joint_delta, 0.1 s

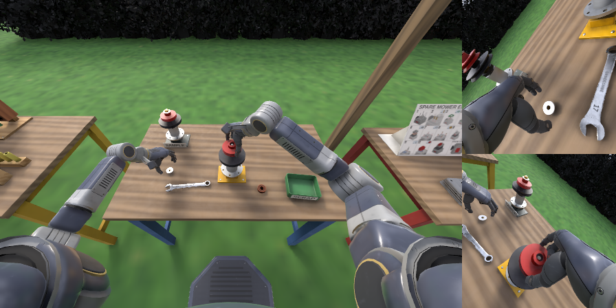R joints 24 64 -66 92 49 -76 34, 536 -3 1014, -7 14 -99, 91 42 0, 50, tips 15 2 124, 15 90 125, 6 45 63, -10 43 56, -22 42 51. L joints 65 53 -79 74 69 -56 -30, 553 317 851, 0 0 -100, -86 50 0, 68, tips 15 -5 124, 24 -88 125, 6 -88 125, -10 -40 66, -21 -39 59. Torso joints 616. Base. Head 0 50. Camera 111 1 1473, 64 0 -77, 0 -100 0

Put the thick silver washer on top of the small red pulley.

R504492491498494511499485t501527498i502473498m500500500r500500500l500500500 L503486495492494511489482t500489500i500511500m500510500r500500500l500500500 B500500500
